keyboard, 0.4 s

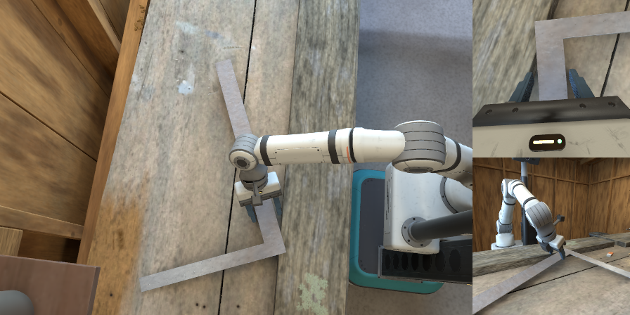R 67 1123 135, 24 79 -56, -96 11 -26, 60. Camera 1175, -1 97 25, 100 1 0

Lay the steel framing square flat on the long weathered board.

> a16 r1 w52 i5 q1 l7
